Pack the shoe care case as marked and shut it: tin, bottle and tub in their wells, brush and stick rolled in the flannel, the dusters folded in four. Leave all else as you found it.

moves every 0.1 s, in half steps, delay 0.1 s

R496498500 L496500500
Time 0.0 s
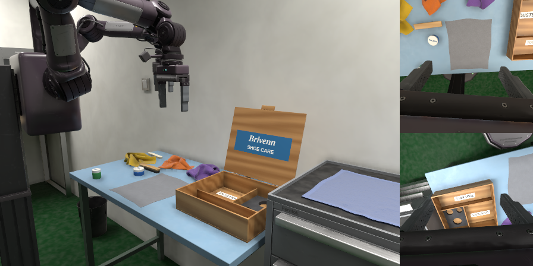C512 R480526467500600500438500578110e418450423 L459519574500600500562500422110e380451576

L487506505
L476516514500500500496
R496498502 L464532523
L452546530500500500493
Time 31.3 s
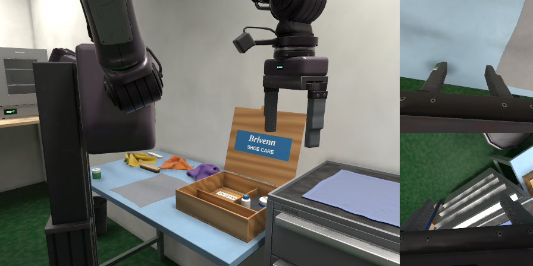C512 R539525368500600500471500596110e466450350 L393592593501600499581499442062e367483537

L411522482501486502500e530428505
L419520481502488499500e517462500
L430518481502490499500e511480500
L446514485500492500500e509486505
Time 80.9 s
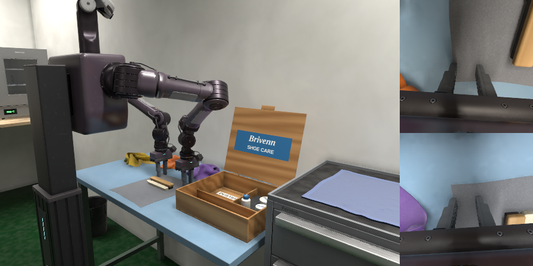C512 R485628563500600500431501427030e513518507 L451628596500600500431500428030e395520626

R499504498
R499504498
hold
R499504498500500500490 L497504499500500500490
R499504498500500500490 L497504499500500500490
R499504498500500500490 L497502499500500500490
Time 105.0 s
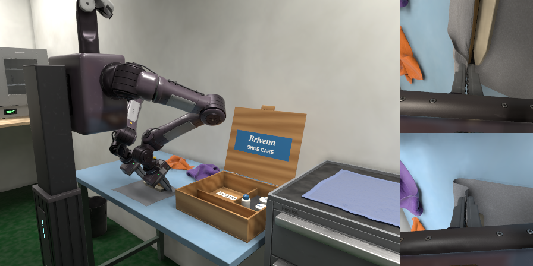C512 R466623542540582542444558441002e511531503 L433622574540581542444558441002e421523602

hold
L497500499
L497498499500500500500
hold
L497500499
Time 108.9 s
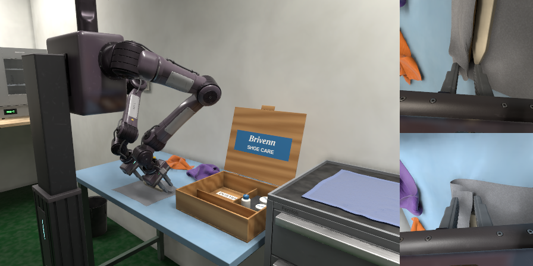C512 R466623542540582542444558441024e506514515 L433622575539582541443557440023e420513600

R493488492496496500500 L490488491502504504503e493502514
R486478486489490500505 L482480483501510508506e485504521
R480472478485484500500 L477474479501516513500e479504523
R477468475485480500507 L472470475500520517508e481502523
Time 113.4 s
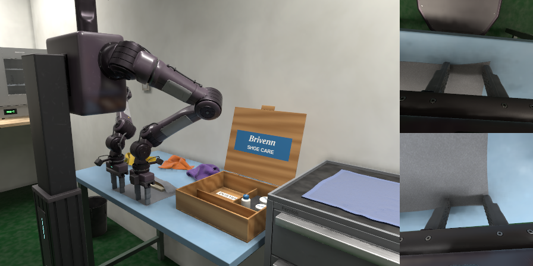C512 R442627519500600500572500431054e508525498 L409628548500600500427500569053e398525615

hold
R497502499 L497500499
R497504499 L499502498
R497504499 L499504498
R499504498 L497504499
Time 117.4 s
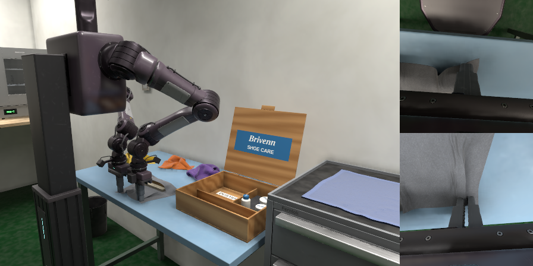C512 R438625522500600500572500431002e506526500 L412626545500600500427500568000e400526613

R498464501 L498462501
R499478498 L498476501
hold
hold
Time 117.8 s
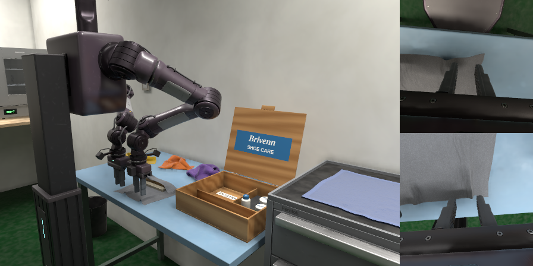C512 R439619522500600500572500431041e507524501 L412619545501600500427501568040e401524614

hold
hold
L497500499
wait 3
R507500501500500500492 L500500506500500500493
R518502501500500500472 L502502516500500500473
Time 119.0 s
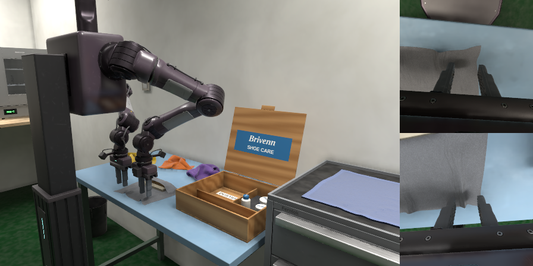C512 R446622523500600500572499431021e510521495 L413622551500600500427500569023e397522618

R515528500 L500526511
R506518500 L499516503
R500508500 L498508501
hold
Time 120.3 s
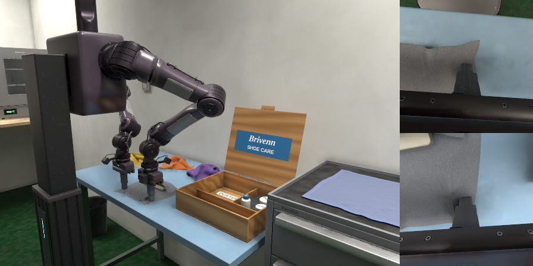C512 R450628523500600500572500431000e510522494 L414628553500600500428500569000e396523618

R492504490 L489500494
R486502482 L483500490
R482502473 L477502486
R478502468 L472502483
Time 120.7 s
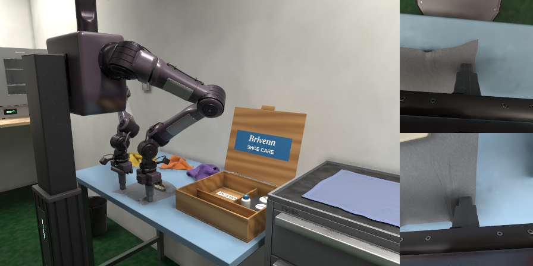C512 R447628520500600500572500431000e510522493 L411628552500600500428500569000e395524617

R475502465 L468502480
R475502465 L468502480
R475502465 L466502481
R476502467 L468502480
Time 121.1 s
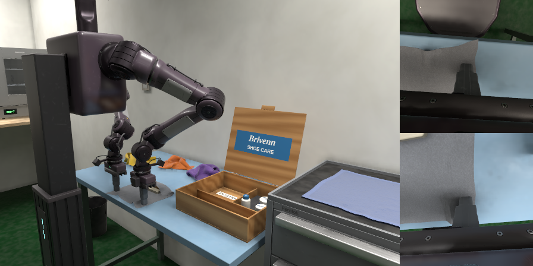C512 R442628513500600500572500431000e509525490 L405628548500600500428500569000e394527616

R479502470 L472502483
R483502474 L478502487
R485502480 L483502490
R490504487 L489502494
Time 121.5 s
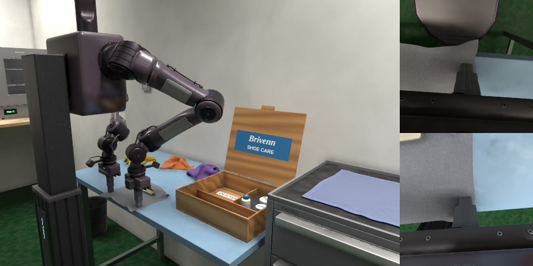C512 R439628508500600500572500431000e508526489 L400628545500600500428500569000e393529615

hold
L496502500
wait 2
R498488496500506500510e501500480 L497488499500492500510
R497472497500514500515e499502461 L497472499500484500515
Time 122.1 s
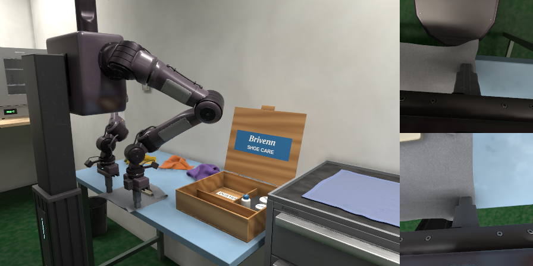C512 R439628508500600500572500431000e508526489 L400628544500600500428500569000e393529615

R497468499500520500500e498502464 L500468500502480499500
R499472498500526500524 L498472501502474499524
R497476499500530500500 L498476501500470500500
R498480501500532500508 L498478501500468500528
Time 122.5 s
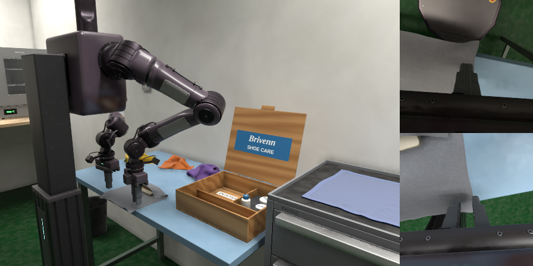C512 R439622507500600500561500421024e508527481 L400622544500600500418500557004e391529616

R498482501500532500500 L497482499500466500500
R499484498499534498509 L497486499500466500508
R497488499499534498500 L497488499500466500500
R498492501500532500506 L497490499500468500507
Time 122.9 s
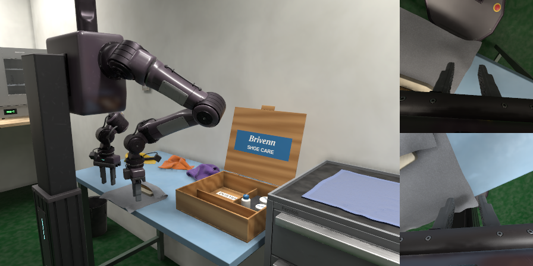C512 R439617507500600500536500407041e507528477 L399617544500600500405500531040e387531616

R497494499500528500500 L498494501500472500500
R497496499500524500503 L498496501500474500503
R498498501500520500500 L497498499500480500500
R497498499500514500500 L497498499500488500500
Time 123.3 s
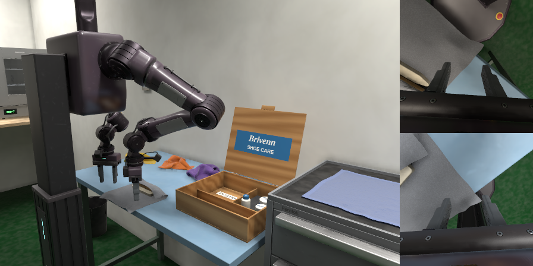C512 R439616508500600500518500402050e506529475 L399616545500600500401500512050e385532616

L497500499500494500500
hold
hold
hold
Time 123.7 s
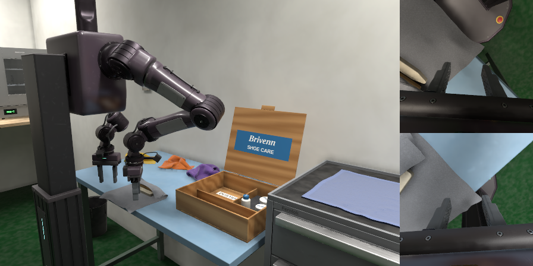C512 R438616507500600500512500401050e506529474 L399616544500600500400500506050e385533616

B495500500
B483500500
L497498497 B468500500
B458500500
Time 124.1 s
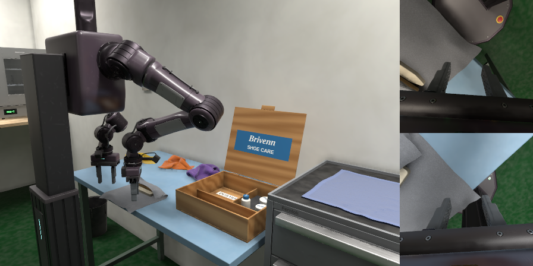C512 R435616503499600499512499401050e501529469 L395616540499600499400499506050e380533611

B458500500
R497500497 B469500500
B486500500
hold
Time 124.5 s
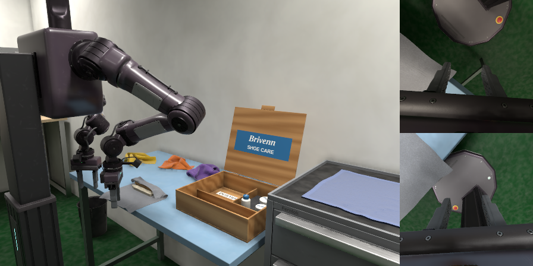C512 R422616490500600501512501401050e491529459 L383616527500600501400500506050e370533601

hold
hold
hold
hold
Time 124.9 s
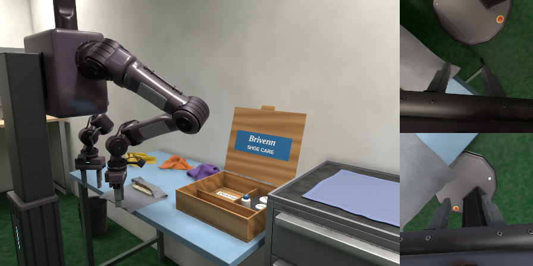C512 R425616494500600500512500401050e492529460 L386616531499600500400499506050e371533602

hold
hold
hold
hold
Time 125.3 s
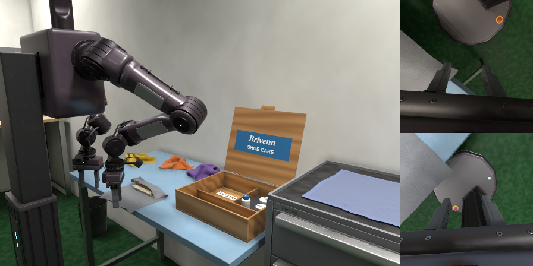C512 R424616493500600500512500401050e492529459 L385616530500600500400500506050e371533602

R500504494505502502500 L494504502498498494500
R502508488511504506503 L487508505495496489503
R506508487516508507500e512444424 L484508509493494483500e424476537
R509510490518508508500e502448419 L486510508492492481500e415466541
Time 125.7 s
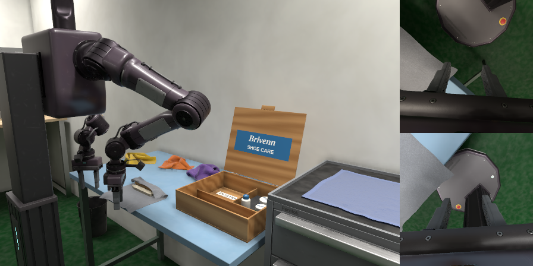C512 R425618492497600505509505401050e494524453 L384617531505600497400505504050e366531604

R511510491518508508504e494454427 L487510510492492481504e435456537
R512510493520508507500e490464437 L491508510492492480500e465450531
R512510493521510509500e487472447 L494508511492490480500e461464522
R511510491521510509500e485476452 L493508509492490480500e425488507
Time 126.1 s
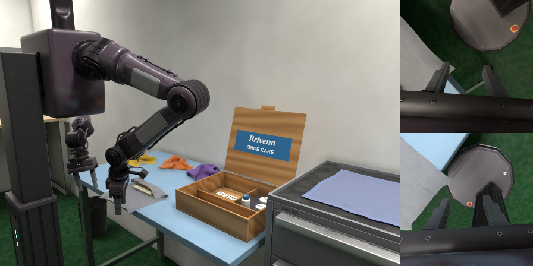C512 R428620490491597521501521402054e492514435 L381620533521597492402521495054e350522613

R509510490523510510500e481480454 L491510510489490474500e390504489
R508510493528512510504e481484458 L491512515490488470504e395508480
R507510495531514511500e482490466 L494512513492486469500e422508478
R506508498529514512500e485498478 L499510507490488470500e441510477
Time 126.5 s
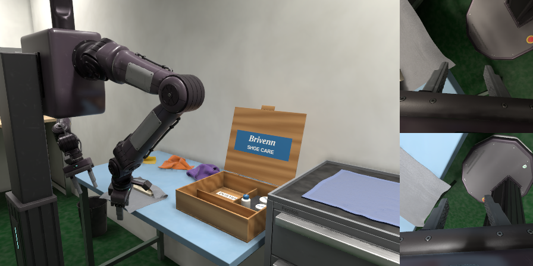C512 R430622488487591538491537408058e489511428 L380622536538592489408537486058e333523611

R503506501528514510500e488508487 L502508506492488469500e451514475
R502506504528514504500 L504508505498486473500e461526468
R502506504525514492500 L503508503508484477500e473542459
R500504504521516483494 L503506503517484478500e478552451
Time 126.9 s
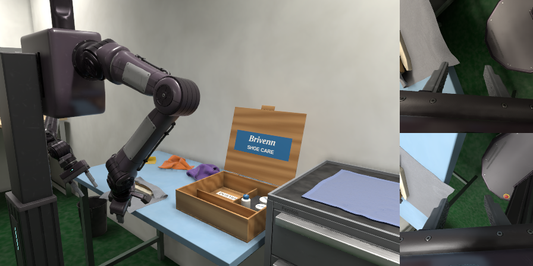C512 R432624489488581558480555419058e486512425 L381624537558581491420554476058e322526605

R498504505520518481500 L504506500521482478500e481558443
R499504507520518481490 L508506499521482478500e484560435
R498502512520518479500 L512504497520482481500e486556432
R496500512520518481492 L511502495518482482500e486550428
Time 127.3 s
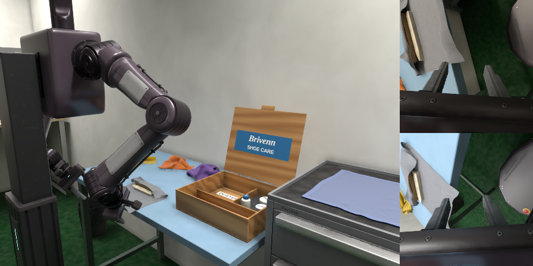C512 R431625490507571570479570432048e481525427 L383626537570571511433570476058e318538593

R494498511519516484500e446552496 L510502494517484482500e487540430
R494498511516514485500e445538488 L510500494516486485500e490532437
R494498507511510489500e457528489 L509500494511490491500e492522454
R496498506506506493500e474516495 L506500498507494495500e494512470
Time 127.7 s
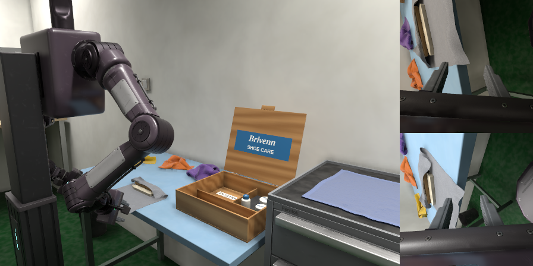C512 R430625493523559577481580444045e470536427 L385626536576560527445580478058e315547578

R500498504503504497500 L503500501503498497500
hold
R500500500 L500500500
hold
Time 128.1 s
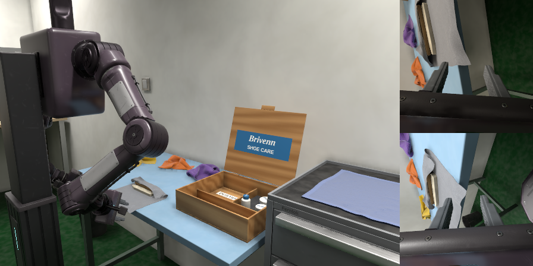C512 R430625493526557578482582446045e466539426 L386626536576557530446582479058e314549574

hold
hold
L502500499
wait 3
R500504504 L503506501
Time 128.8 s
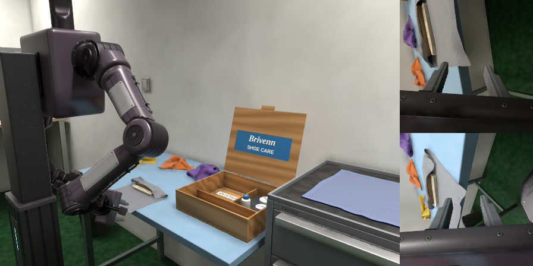C512 R430625493526557578482582446045e466539426 L386626536576558530446582479058e314549574

R500508511e494502496 L508512503e497502493
R502510516e491502495 L516516507e491502489
R504512520e496504500 L519518510e490502487
R506512526 L524516512500498500500e495502487
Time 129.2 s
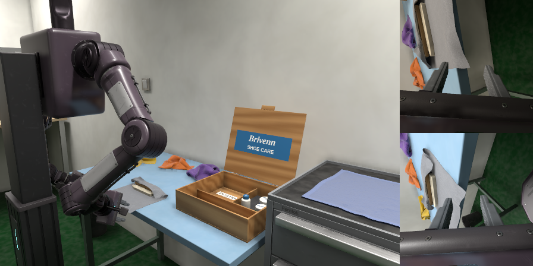C512 R430626495526557578482582446045e465539426 L388628537576557530446582479058e313549573

R507510527497500499500 L529514514
R508506529 L529510514
R509502529500500500497 L529504514500502500494
R509500527 L521490509
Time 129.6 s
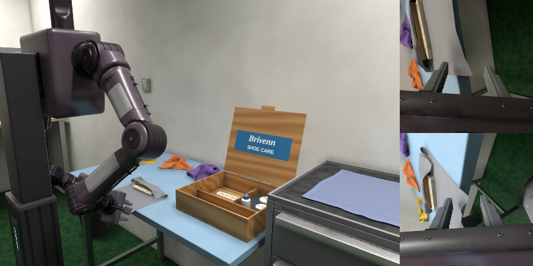C512 R432628501526558577482582445045e465541428 L394632539576557530447582479058e314550572

R508498525500500500493 L510476504500500500483
R506488515 L499472503
R501480502500500500494 L494474500500500500490
R498482494 L492480497
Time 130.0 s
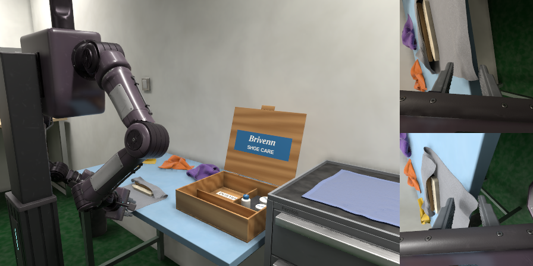C512 R434627506526558577482582445033e467540428 L397627541576558530446582479035e313548574

R498488494 L491486495
hold
hold
hold
